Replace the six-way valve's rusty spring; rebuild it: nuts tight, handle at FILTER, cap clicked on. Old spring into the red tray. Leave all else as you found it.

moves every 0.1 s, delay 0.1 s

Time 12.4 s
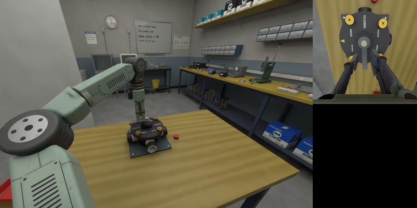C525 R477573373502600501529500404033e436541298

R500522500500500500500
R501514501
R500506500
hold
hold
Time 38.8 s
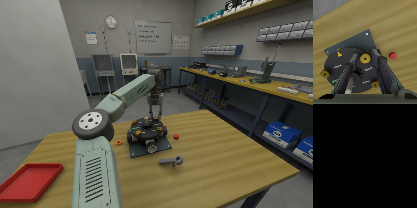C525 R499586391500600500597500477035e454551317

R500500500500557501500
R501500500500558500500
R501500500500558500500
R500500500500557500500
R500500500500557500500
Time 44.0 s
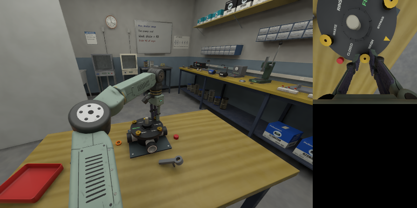C525 R499586391500600500438500579024e455542313

R500500500500531500500
R500500500500547500500
R500500500500556500500
R500500500500559500500
R500500500500558500500
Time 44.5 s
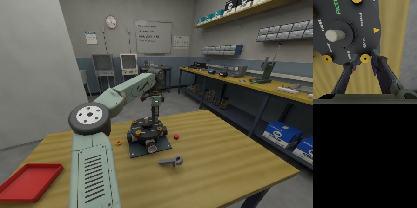C525 R499586391501600500484500599035e455545314

R500500500500558501500
R500500501500557500500
R500500501500558500500
R500501500500557500500
R500501500500558500500
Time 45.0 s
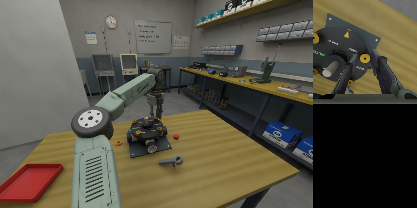C525 R499586391500600500583500556035e454549316

R500500500500557500500
R499500501500558500500
R500500500500559500500
R500500500500559500500
R500500500500559500500
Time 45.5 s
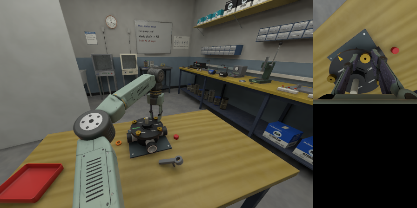C525 R499586391500600500591500459035e454552318

R500500500500557500500
R500500500500558500500
R501500500500559500500
R500500500500558500500
R500500500500559500500e500499500
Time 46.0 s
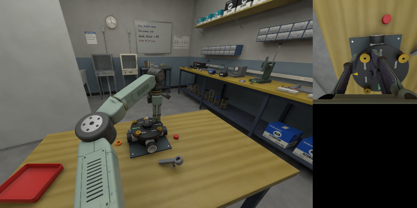C525 R499586391500600500511500401035e454555319

R501500500500559499500
R501500500500558500500
R500501500500557500500
R500500500500558500500
R500500500500558500500
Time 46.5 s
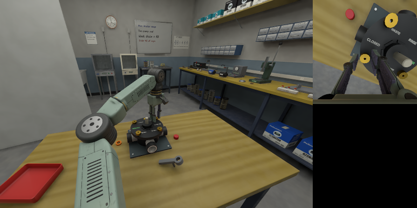C525 R499586391500600500427500431035e454556319

R500500500500558500500
R500500500500549500500
R500500500500537500483
R500500500500516500500e500494498
R500500500500495500500e499488495
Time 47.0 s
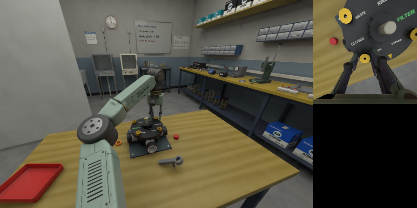C525 R499586391500600500403500525034e454557320

R500499500500471500500e499488495
R500499500500452500500
R500499500500443500500
R500499500500443500500
R500499500500443500500
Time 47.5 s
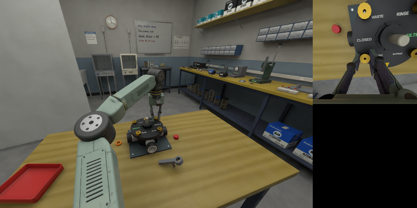C525 R499587391500600500404500472024e454553318

R500499500500441500500
R500499500500441500500
R500499500500442500500
R500499500500442500500
R500499500500442500500e501497499
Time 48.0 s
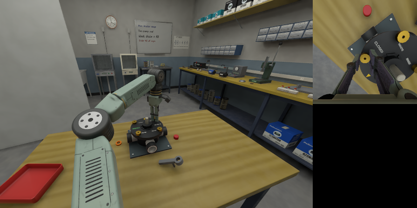C525 R499587391500600500475500403023e454550317

R500499500500443500500
R500499500500443500500
R500499500500442500500
R500499500500441500500
R500499500500441500500
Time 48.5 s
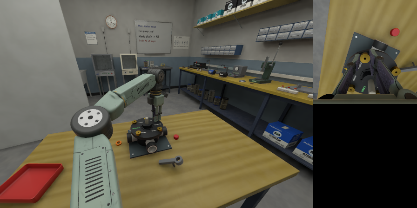C525 R499586391500600500569500428023e454547316

R500499500500441500500
R500499500500443500500
R500499500500442500500
R500499500500441500500e500501500
R500499500500442500500e499505502
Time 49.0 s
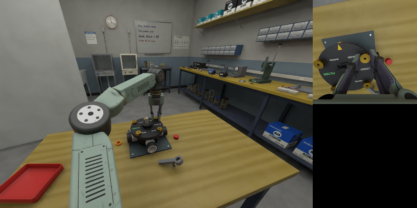C525 R499586391500600500597500523023e455543314

R500499500500442500500
R500499500500441500500e500499500
R500499500500443500500e500502502
R500499500500443500500
R500499500500442500500e501499500
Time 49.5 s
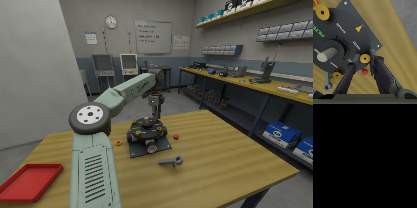C525 R499586391500600500531500595023e455544314

R499499500500443500500e500501501
R499499500500451500500
R499499500500461500500
R499499500500477500500
hold
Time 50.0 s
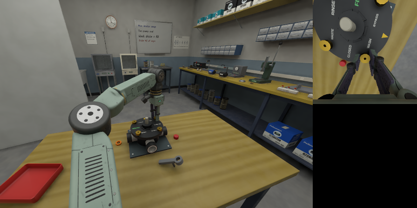C525 R499586391500600500445500583023e455543314

hold
hold
R499499500500506500511
R499499500500514500500
R499499500500530500500
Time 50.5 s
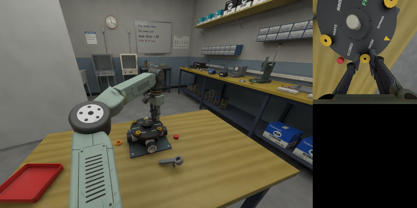C525 R499586391500600500441500580024e455543314

R500500499500545500500
R500501500500554500500
R500501500500555500500
R500500500500555500500
R500500500500556500500
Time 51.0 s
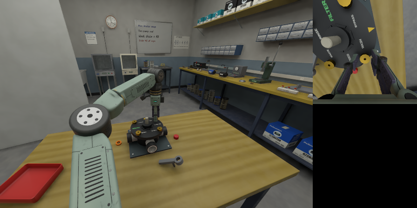C525 R499586391501600500502500600035e454546315

R500500500500556501500
R500500500500556500500
R500500500500556500500
R500500500500556500500
R500500500500555500500
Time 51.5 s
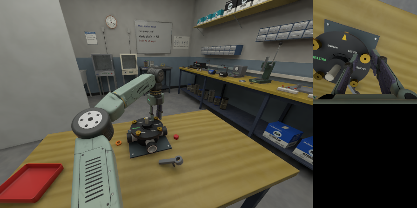C525 R499586391500600500589500545035e454550317

R500500501500555500500
R500500501500556500500
R500500500500556500500
R500500500500555500500
R500500500500555500500
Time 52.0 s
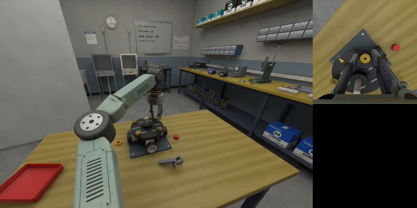C525 R499586391500600500587500450035e454553318

R500500500500555500500
R501500500500556500500
R501500500500556500500
R501500500500555500500
R500500500500556500500e499497498
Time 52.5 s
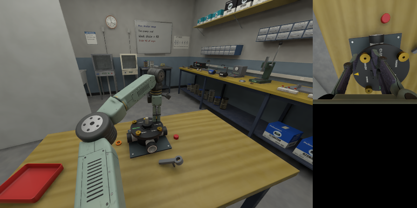C525 R499586391500600500508500400035e454555319

R500500500500554500500
R500500500500548500500
R500501500500537500484
R500500500500517500500
R500499500500495500500
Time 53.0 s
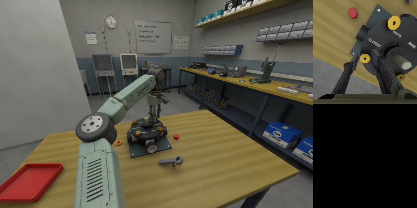C525 R499586391500600500429500430033e454555319

R500499500500472500500
R500500500500455500500
R500500500500447500500
R500500500500444500494
R500500500500444500500
